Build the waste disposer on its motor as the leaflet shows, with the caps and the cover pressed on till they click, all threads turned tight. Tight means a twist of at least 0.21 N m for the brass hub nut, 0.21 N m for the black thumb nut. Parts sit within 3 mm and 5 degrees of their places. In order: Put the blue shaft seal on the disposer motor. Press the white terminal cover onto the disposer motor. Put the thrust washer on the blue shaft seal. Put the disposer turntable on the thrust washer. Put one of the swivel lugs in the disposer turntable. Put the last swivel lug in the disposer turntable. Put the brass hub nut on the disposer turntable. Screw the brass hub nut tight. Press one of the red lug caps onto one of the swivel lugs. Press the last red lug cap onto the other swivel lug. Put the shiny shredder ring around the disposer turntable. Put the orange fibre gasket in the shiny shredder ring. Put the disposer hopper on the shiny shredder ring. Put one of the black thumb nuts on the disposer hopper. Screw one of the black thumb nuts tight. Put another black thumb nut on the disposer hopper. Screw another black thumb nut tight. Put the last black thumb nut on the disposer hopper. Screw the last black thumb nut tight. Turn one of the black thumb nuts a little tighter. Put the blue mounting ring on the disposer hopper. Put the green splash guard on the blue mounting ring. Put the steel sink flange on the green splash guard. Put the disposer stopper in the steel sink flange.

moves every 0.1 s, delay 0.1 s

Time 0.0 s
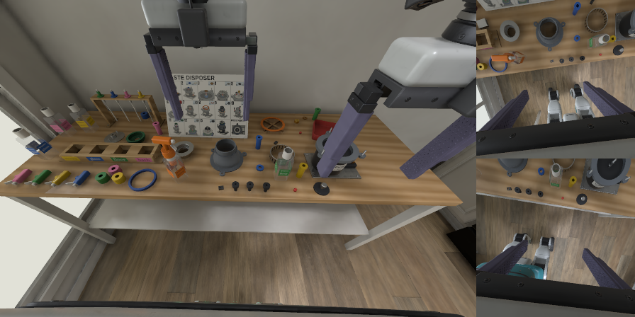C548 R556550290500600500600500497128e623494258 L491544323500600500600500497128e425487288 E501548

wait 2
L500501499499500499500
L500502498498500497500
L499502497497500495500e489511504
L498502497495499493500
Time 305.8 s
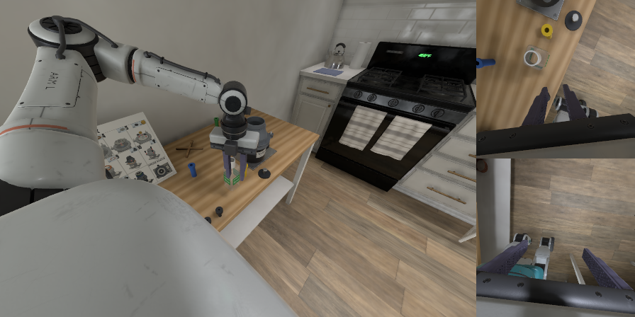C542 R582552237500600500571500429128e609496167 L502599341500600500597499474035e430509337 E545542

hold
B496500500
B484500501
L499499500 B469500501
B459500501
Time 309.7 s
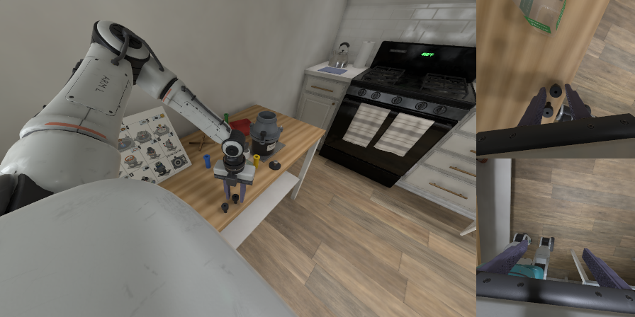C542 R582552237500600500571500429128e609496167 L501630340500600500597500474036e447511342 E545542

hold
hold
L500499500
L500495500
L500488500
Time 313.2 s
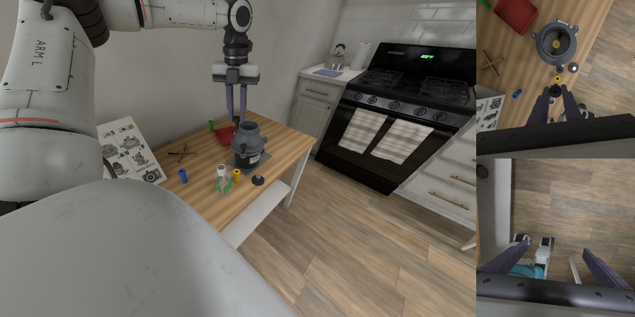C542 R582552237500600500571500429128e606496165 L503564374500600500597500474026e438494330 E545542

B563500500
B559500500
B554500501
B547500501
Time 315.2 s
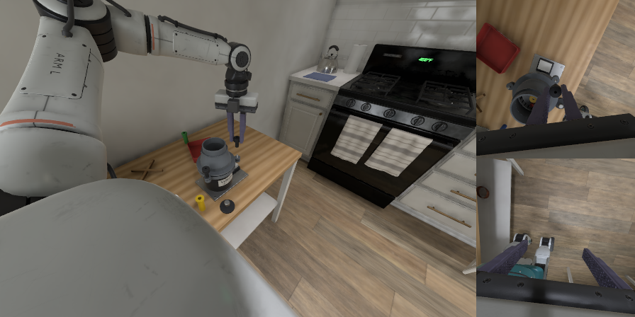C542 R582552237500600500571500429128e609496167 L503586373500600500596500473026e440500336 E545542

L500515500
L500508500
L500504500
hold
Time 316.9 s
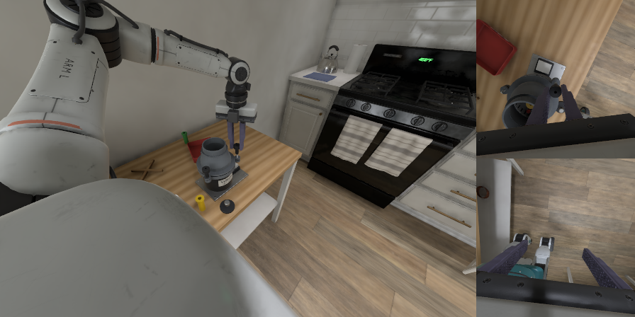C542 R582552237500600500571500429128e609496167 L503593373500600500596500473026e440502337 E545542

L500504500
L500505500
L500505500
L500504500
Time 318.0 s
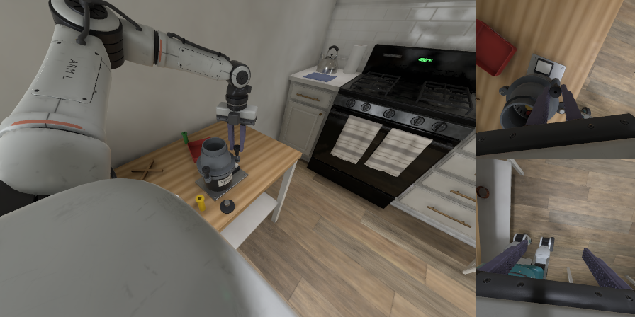C542 R582552237500600500571500429128e609497167 L503594373499600501596501472026e441503338 E545542

L500501500
hold
L499501500
hold
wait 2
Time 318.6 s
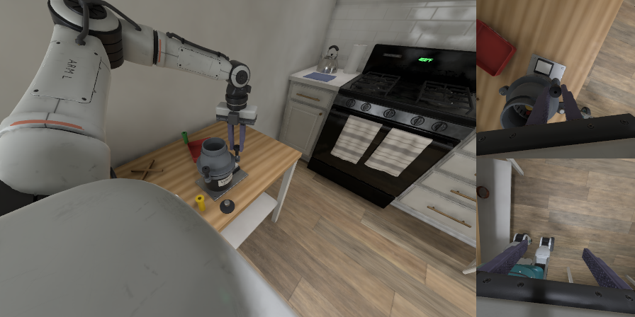C542 R582552237500600500571500429128e609497167 L503594373499600500596501472026e441503338 E545542

L500501500
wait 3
L500501501
hold
L499501500
hold
hold
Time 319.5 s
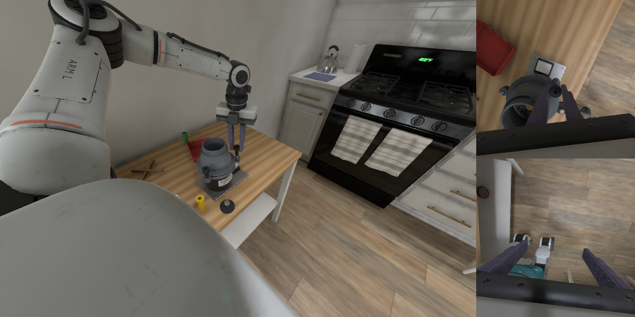C542 R582552237500600500571500429128e609496167 L503594373500600500596501472026e441503338 E545542

L500501499
hold
L501501500500500500500
hold
L501501501
hold
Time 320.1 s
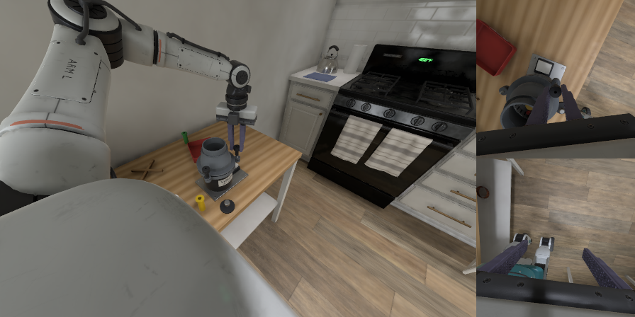C542 R582552237500600500571500429128e609496167 L503594373499600501596501473026e441503338 E545542

L500501501
L499501501
hold
L499502500
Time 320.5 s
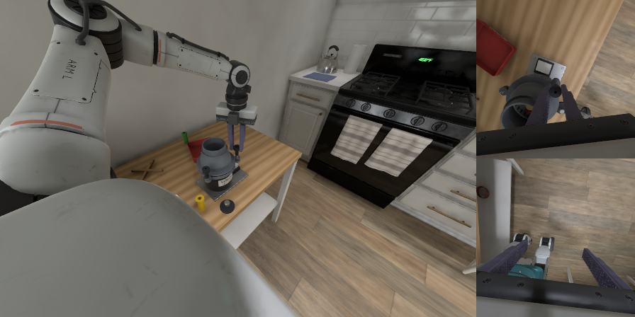C542 R582552237500600500571500429128e609496167 L503594373500600500596500473026e441503338 E545542

L500502499
hold
L500503500
L500504500
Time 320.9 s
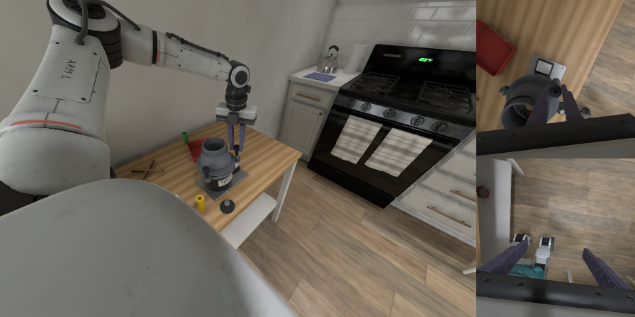C542 R582552237500600500571500429128e609496167 L503594373500600501596501473026e441503338 E545542

L500505500
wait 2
L500504500
L500503500
L500501500
L500499500
L501497500
L501496500
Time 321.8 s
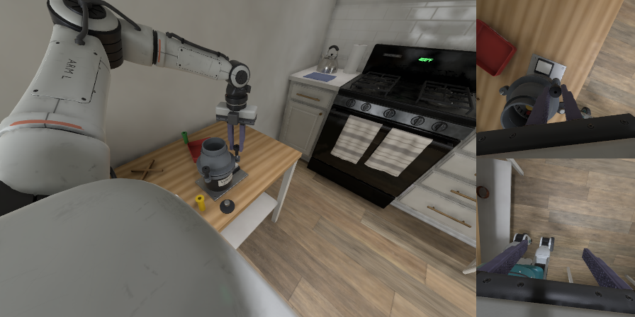C542 R582552237500600500571500429128e609496167 L503594373499600500596501473026e441503338 E545542

hold
hold
hold
L500501500
L500502500
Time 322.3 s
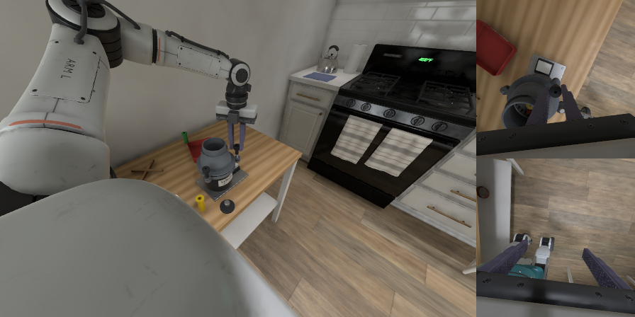C542 R582552237500600500571500429128e609496167 L503593373500600501596501473026e441503337 E545542

L500504500
L500505500
L500504500
L500505500
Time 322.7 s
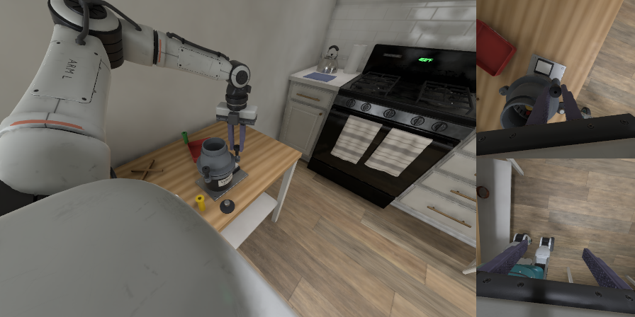C542 R582552237500600500571500429128e609496167 L503595373500600501596501473026e441503338 E545542

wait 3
L500504500
L500503501
L500502501
hold
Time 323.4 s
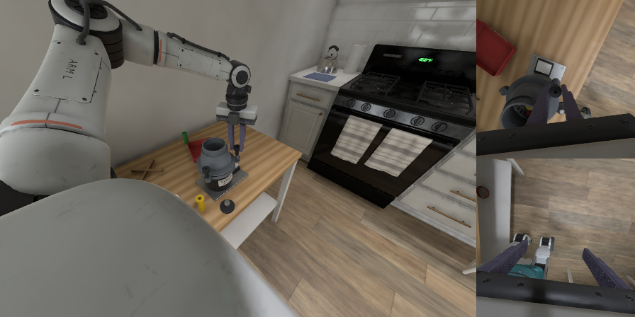C542 R582552237500600500571500429128e609497167 L503594373499600501596501473026e441503338 E545542

hold
L499501500
L499500499
hold
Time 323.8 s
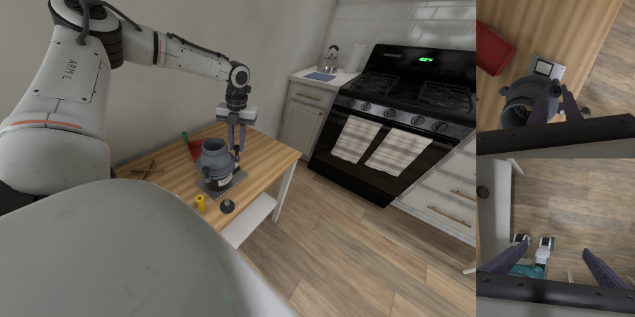C542 R582552237500600500571500429128e609496167 L503595373500600501596500473026e441503338 E545542

L500500499
hold
hold
L500500500
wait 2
L499500500
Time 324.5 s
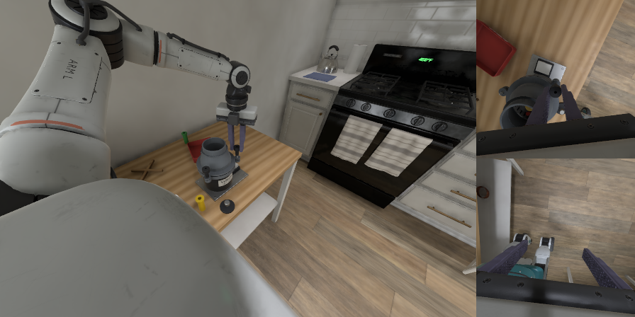C542 R582552237500600500571500429128e609496167 L503595373500600501596500472026e441503338 E545542

hold
hold
L499500499
hold
L500500499
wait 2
L500500500
hold
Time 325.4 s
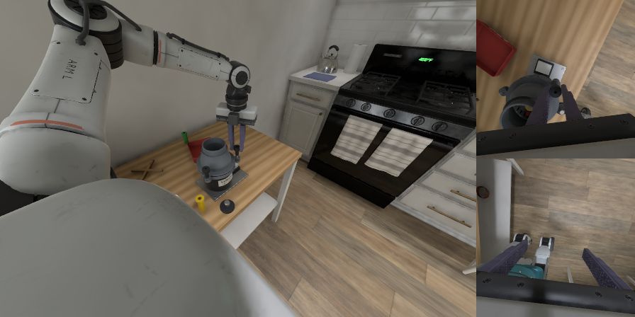C542 R582552237500600500571500429128e609496167 L503595373500600501596501473026e441503338 E545542

L499500501
L499500500
hold
L499500499
L499500498
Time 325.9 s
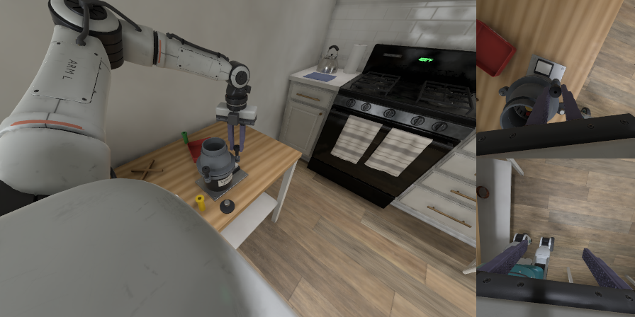C542 R582552237500600500571500429128e609496167 L503595373500600501596500473026e441503338 E545542

L499501499
L500502499
hold
L500502499
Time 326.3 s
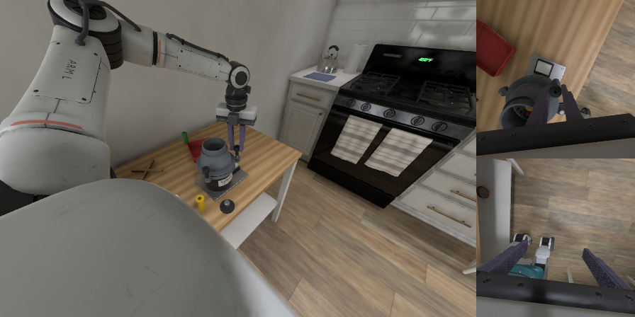C542 R582552237500600500571500429128e609496167 L503595373500600501596500473026e441503338 E545542

hold
hold
hold
L500503500
L500504500
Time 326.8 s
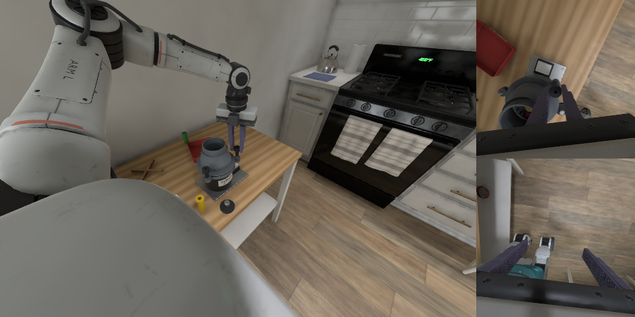C542 R582552237500600500571500429128e609496167 L503596373500600501596501473026e441503338 E545542

L500504500
L500503500
hold
hold
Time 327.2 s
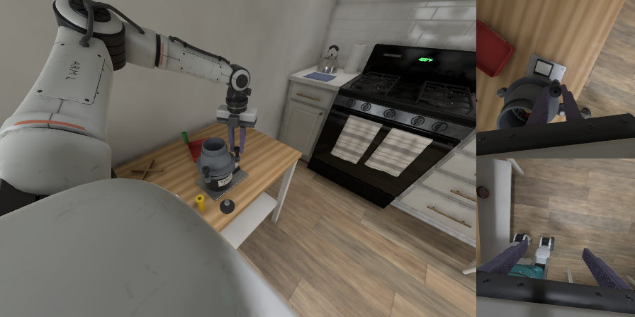C542 R582552237500600500571500429128e609496167 L503597373500600501596501473026e442504338 E545542

L499502499500499500510
L499502499500499500509
L499502499499500500500
hold
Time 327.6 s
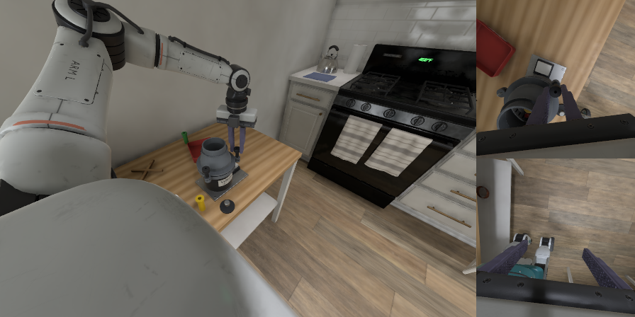C542 R582552237500600500571500429128e609496167 L503597373500600501596500473027e441504338 E545542

L500501500
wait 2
L501499501
L501498502500496500500
L501499502500478500500
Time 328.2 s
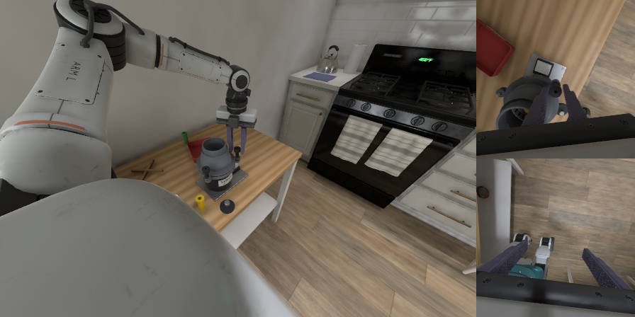C542 R582552237500600500571500429128e609496167 L503597373500600500596500474035e442504338 E545542

L500500501500458500500
L500500500500450500500
L500500500500448499500
L500500500500448499500
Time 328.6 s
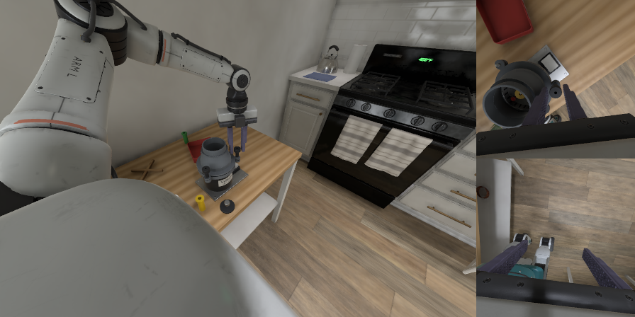C542 R582552237500600500571500429128e609496167 L503597373500600500594500535035e444501338 E545542

L500500500500448500500
L500500500500448500500
L501500500500448500500e506493497
L500499500500448500500e503496498
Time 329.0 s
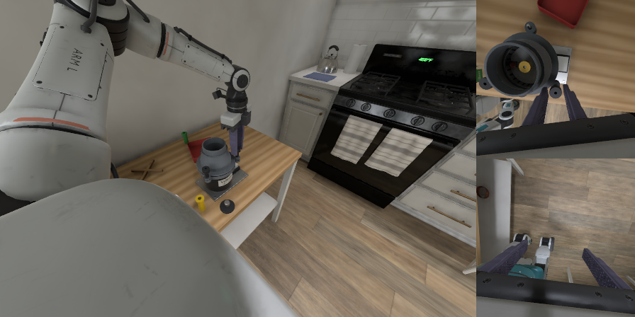C542 R582552237500600500571500429128e609496167 L503597373500600500540500592035e447497336 E545542

L500500500500452500500
L500500500500470500500
L500500500
hold
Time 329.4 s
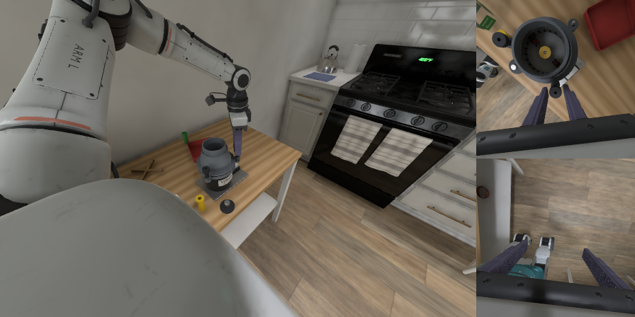C542 R582552237500600500571500429128e608496167 L503597373499600500485500599035e449495335 E545542

hold
hold
L500500500500500500465
hold
hold
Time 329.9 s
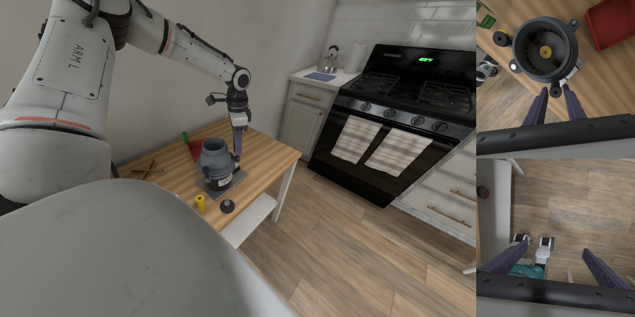C542 R582552237500600500571500429128e609496167 L503597373500600500485500599031e449495335 E545542

hold
L500500500500504500500
L500500500500522500500
L500500500500542500500
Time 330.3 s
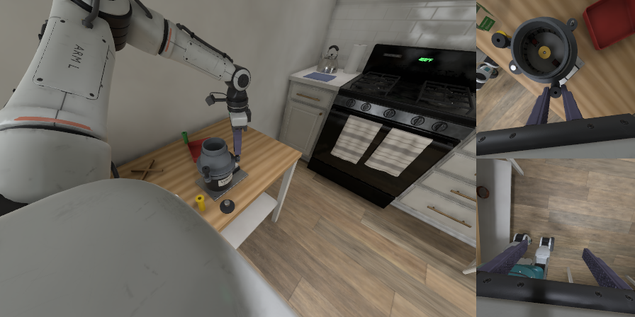C542 R582552237500600500571500429128e609496167 L503597373500600500492500600026e449495335 E545542

L500500500500550500500
L500500500500552500500
L500500500500552500500
L500500500500552500500
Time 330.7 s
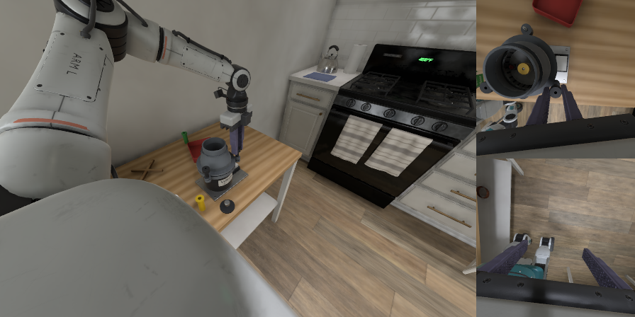C542 R582552237500600500571500429128e609496167 L503597373500600500563500578026e445500337 E545542

L500500500500552500500
L500500500500552500500
L500500500500552500500
L500500500500552500500
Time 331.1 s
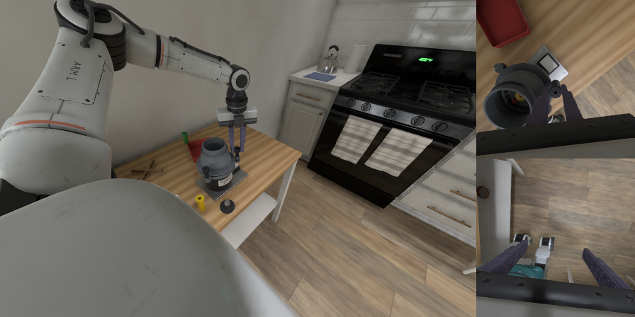C542 R582552237500600500571500429128e609496167 L503597373500600500600500509026e442504338 E545542

L500500500500552500500
L500500500500552500500
L500500500500552501500
L500500500501552500500
